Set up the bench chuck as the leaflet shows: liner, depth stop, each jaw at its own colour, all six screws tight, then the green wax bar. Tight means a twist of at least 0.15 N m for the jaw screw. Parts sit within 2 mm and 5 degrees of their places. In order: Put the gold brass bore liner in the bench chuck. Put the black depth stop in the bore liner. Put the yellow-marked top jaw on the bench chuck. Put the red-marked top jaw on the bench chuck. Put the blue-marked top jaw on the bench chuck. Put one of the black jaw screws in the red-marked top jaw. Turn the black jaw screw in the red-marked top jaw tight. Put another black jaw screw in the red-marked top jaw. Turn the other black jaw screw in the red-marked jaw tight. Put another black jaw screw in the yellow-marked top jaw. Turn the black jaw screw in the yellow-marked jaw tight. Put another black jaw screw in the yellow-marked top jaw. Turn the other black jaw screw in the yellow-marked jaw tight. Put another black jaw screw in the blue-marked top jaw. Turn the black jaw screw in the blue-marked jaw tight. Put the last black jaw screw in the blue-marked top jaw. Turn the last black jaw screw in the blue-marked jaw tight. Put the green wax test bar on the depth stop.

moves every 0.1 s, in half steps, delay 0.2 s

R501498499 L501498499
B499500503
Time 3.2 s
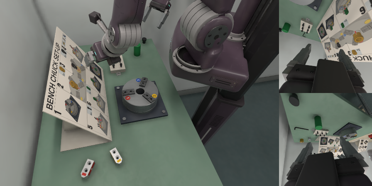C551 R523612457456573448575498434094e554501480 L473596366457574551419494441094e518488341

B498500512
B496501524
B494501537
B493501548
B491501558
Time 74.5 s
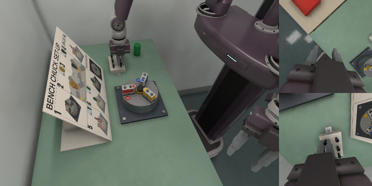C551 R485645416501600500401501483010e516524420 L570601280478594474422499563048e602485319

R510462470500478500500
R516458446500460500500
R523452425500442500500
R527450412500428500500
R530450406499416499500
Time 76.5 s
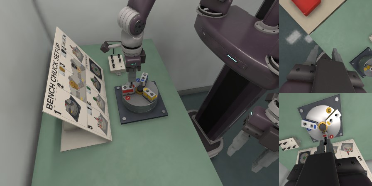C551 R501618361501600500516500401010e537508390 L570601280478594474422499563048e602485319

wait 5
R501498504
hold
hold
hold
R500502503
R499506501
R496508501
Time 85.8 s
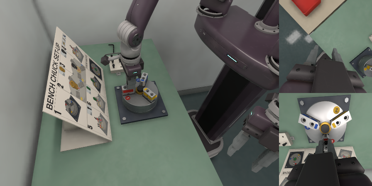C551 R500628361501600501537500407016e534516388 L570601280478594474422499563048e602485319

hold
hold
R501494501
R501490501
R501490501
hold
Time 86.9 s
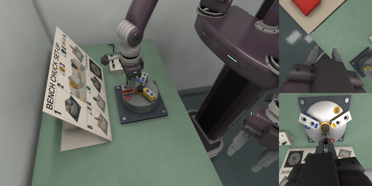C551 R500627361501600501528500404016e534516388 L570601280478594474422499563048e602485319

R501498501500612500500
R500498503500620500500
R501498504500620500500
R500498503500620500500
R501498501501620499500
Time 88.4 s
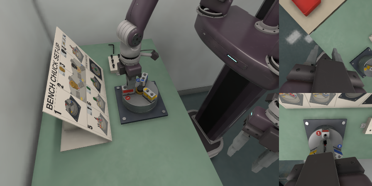C551 R500627361501600501482500598010e534516388 L570601280478594474422499563048e602485319

R500500503500620500500
R500498503501622501500
R500498503501620501500
R500498503500620500500
R500498503500622500500
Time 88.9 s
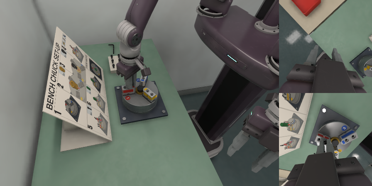C551 R500627361501600501581498559010e534516388 L570601280478594474422499563048e602485319

R500498503500620500500
R500498503501620501500
R500498503501610501500
R500498503501572501500
R499498501499526501500
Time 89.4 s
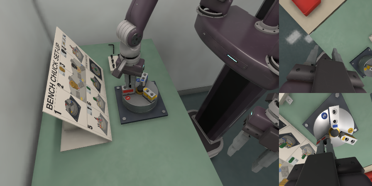C551 R500627361502600501589499454010e534516388 L570601280478594474422499563048e602485319

hold
R500498503
R500498503500494500515
R500496503500466500506
R500494503500432500500
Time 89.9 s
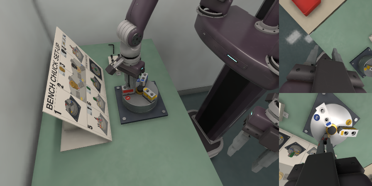C551 R500627361501600500584499445012e534516389 L570601280478594474422499563048e601485319

R503496503500404500500
R501498501499388501500
R501500501499382501500
R501500501500378500500
R501498501500378500500
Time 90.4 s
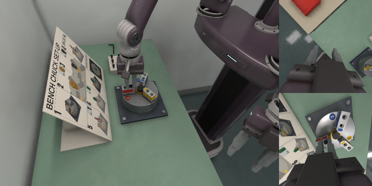C551 R500627361501600500596499528016e534516389 L570601280478594474422499563048e602485319

R501498501500378500500
R503498503500380500500
R503500503499380499500
R500498503499380499500
R500498503500380500500
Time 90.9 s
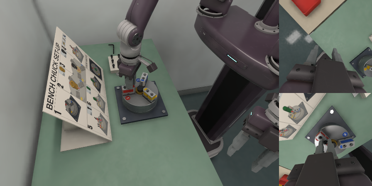C551 R500627361501600501516499599016e534516389 L570601280478594474422499563048e602485319

R500498503499380501500
R501500501499380501500
R501500501500378500500
R503498503500378500500
R501498501500380500500
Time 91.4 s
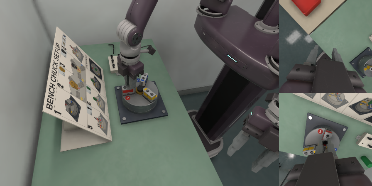C551 R500627361501600500418501557016e534516389 L570601280478594474422499563048e602485319

R500498503500380500500
R500500503500380500500
R503500503499380501500
R503498503499380501500
R501498501499378501500
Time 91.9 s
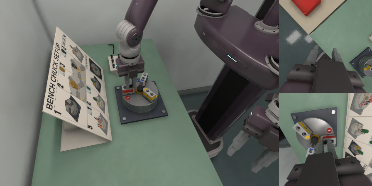C551 R499627361501600501408502461016e534516389 L570601280478594474422499563048e602485319

R501500501500380500500e496498496
R501500501500382500500
R500500503499380501500
R501500504499388501500
R501498501500430500500
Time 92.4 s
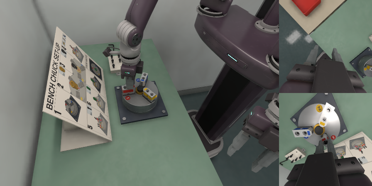C551 R500628361501600501506501400016e533516388 L570602280478594474422499563048e601485318

R501498501500474500500
hold
hold
R501498501500534500483
R501498501500570500500
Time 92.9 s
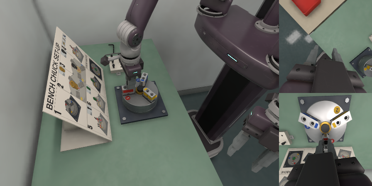C551 R500628361501600501537500407016e533516388 L570601280478594474422499563048e601484318

R501500501500596500500
R501500501500612500500
R503498503500618500500
R501498501500620500500
R501498501500622500500
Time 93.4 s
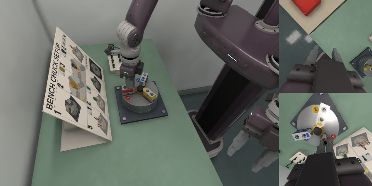C551 R500628361501600500462501407010e533516388 L570601280478594474422499563048e601484318

R501498501500622500500
R501498501500620500500
R501498501500620500500
R501498501499622499500
R501498501499620499500
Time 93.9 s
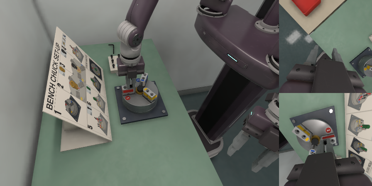C551 R500628361501600501400501494010e534516388 L570601280478594474422499563048e601484318

R501498501500622500500
R500498503500622500500
R500498503500622500500
R499498501500620500500
R500498503500620500500
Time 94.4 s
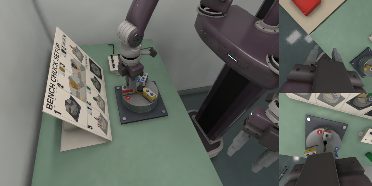C551 R500628361501600501461500592010e534516388 L570601280478594474422499563048e601484318

R500498503500620500500
R500498503500622500500
R500498503500622500500
R500498503500620500500
R500498503500622500500
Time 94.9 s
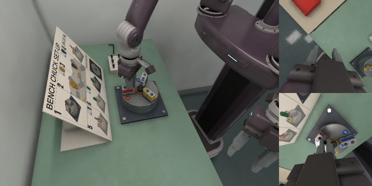C551 R500628361501600501557499582010e533516388 L570602280478594474422499563048e601485318

R500498503501622501500
R500498503501620501500
R501498504500620500500
R501498504500614500500
R501498504500572500500
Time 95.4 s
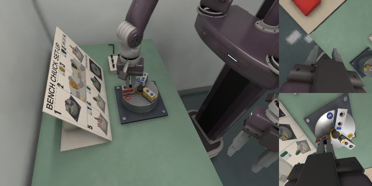C551 R500628361501600500599499484010e533516388 L570602280478594474422499563048e601484318

hold
hold
hold
R501496504500466500514
R501496504500430500506
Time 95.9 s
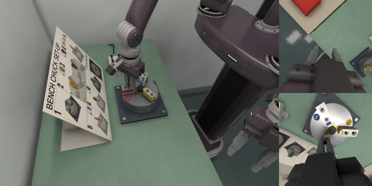C551 R500628361501600500583499444010e533516388 L570602280478594474422499563048e601484318

R500496503500404500500
R501498501500388500500
R501498501499382501500
R501498501499378501500
R501498501500378500500
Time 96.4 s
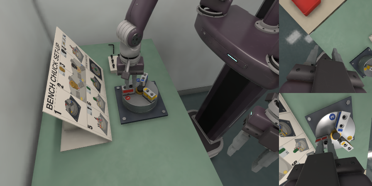C551 R500627361501600500596499528016e534516388 L570601280478594474422499563048e601484318

R501498501500380500500
R501498501500378500500
R500498503500378500500
R500498503500380500500
R501498501499380499500
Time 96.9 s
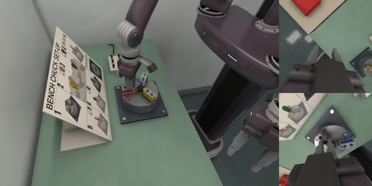C551 R500627361501600501516499599016e534516388 L570601280478594474422499563048e601484318

R501498501499380499500
R501500501499378501500
R501500501499380501500
R501498501500380500500
R500498503500380500500
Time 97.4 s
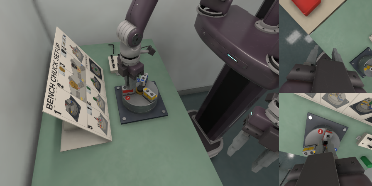C551 R500628361501600500425501566016e534516388 L570601280478594474422499563048e601484318

R500498503499380501500
R501498504499380501500
R503498503500380500500
R501498501500378500500
R501500501499380501500
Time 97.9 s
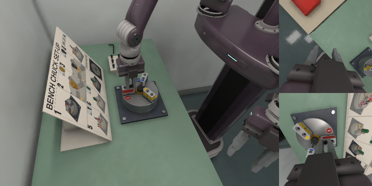C551 R500627361501600500413501451016e534516388 L570601280478594474422499563048e601484318

R501500501499380501500
R503500503499378501500
R500500503500380500500
R500500503500388500500
R501498501499428501500
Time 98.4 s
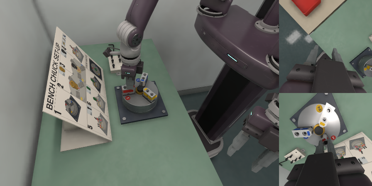C551 R500628361501600500495500400016e534516388 L570601280478594474422499563048e601484318

hold
R501498501500496500500
hold
hold
R503498503500534500483
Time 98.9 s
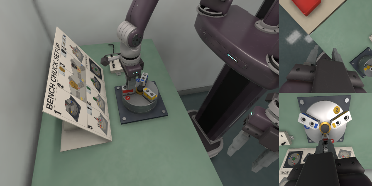C551 R500628361501600501537500407016e534516388 L570601280478594474422499563048e601484318

R503498503500570500500
R500498503500596500500
R500498503500612500500
R500498503500620500500
R500498503500620500500
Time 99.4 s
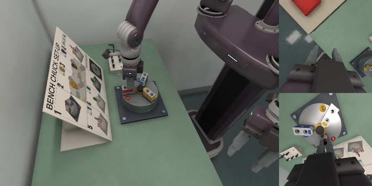C551 R500628361501600500483501401010e534516388 L570601280478594474422499563048e601484318

R500498503500620500500
R500498503500620500500
R500498503500622500500
R500498503500620500500
R501498504501622499500
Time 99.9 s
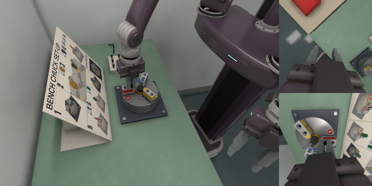C551 R500628361501600500404501472010e534516388 L570601280478594474422499563048e601484318

R501498504501620499500
R501498504500620500500
R501498504500620500500
R501498504500620500500
R501498504499620499500
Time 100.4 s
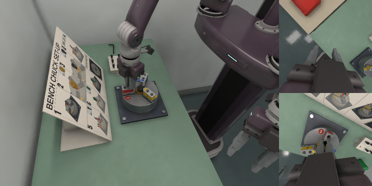C551 R500628361500600500442500581010e534516388 L570602280478594474422499563048e601484318

R501498504499620499500
R503498503500620500500
R503498503501622499500
R501498501499622499500
R501498501500620500500
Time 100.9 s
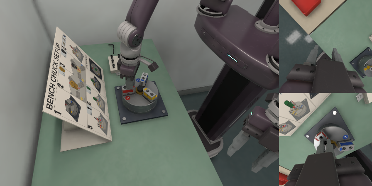C551 R500628361500600501538499593010e534516388 L570601280478594474422499563048e601484319

R501498501500622500500
R501498501500622500500
R501498501500480500500
hold
hold
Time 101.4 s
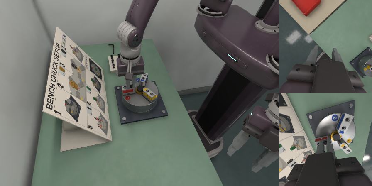C551 R500628361501600501598499518012e534516388 L570601280478594474422499563048e601484318

hold
hold
R500498503499470501514
R499498504499440501506
R500500503500430500500
R500500503500434500500
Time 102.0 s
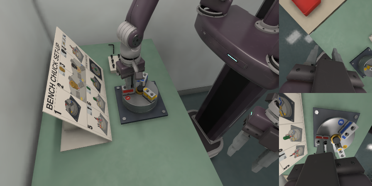C551 R500628361501600500580499560024e534516388 L570601280478594474422499563048e601484318

R501500501500458500500
hold
hold
hold
hold
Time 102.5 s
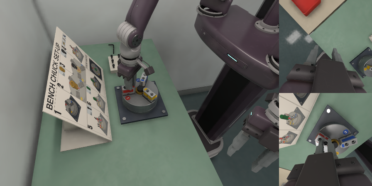C551 R499628361501600501552499586016e534517388 L570601280478594474422499563048e601484318

hold
R501498501499520501483
R501498501499542501500
R501498501500550500500
R501498501500550500500
R501498501500548500500
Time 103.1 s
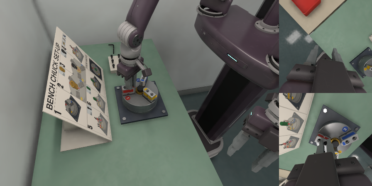C551 R500628361500600501571499570012e534516388 L570601280478594474422499563048e601484318

R501498501499550501500
R500498503499550501500
R500498503500550500500
R501498501500500500500
hold
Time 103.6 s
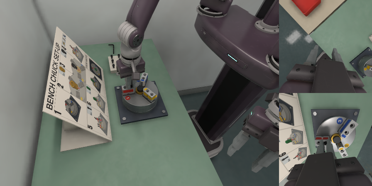C551 R500628361500600500593500536011e534516388 L570601280478594474422499563048e601484318

hold
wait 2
R501498501500502500500
R501498501500516500500
R500498500499530499500
R500498500497538500500
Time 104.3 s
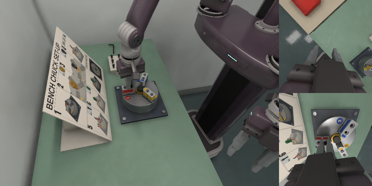C551 R500628361500600501592500539011e534516388 L570601280478594474422499563048e601484318

R500498500499536501500
R499498501500524500500
hold
hold
R499498501499500501514
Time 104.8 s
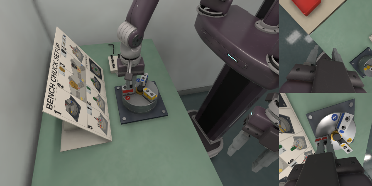C551 R500628361501600500599499514012e534517388 L570601280478594474422499563048e601485318

R499498501499500501512
hold
hold
hold
R501488507
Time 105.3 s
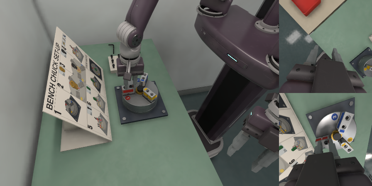C551 R499628361501600500599499513024e534517388 L570601280478594474422499563048e601485318

R497482514500496500500
R486488534500492500500
R475500557500488500500
R465512578500478500500
R460520589500470500500
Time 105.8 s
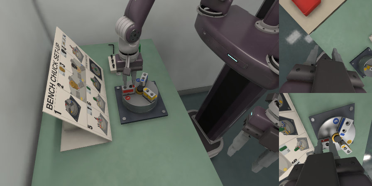C551 R496626367501600500598500518024e532514393 L570602280478594474422499563048e601484318

R458524594501460501500
R457524595501454501500
R458526594501450501500
R460528592501450501500
R458528591501454501500
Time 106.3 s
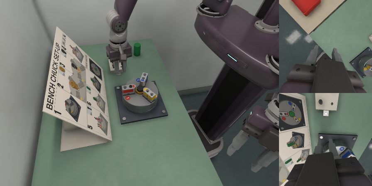C551 R485633391501600499585499553024e523518406 L570601280478594474422499563048e601484318

R460530589500462500500
R464530580501472501500
R471530564501480501500
R481532543501486501500
R490532524501490501500
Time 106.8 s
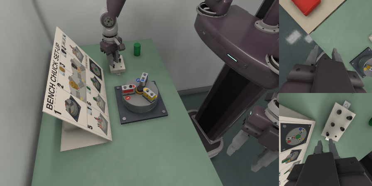C551 R475641412502600499564500577024e515527419 L570601281478594474422499563048e601484318

R497524509
R500516503
hold
hold
hold
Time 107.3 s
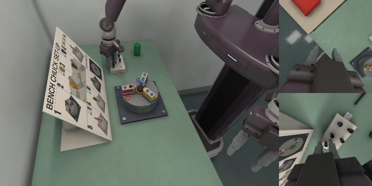C551 R474647415501600500561499580024e513532420 L570601280478594474422499563048e601484318

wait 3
R503500500499500501476
hold
R501498501500500500500
hold
R500496500
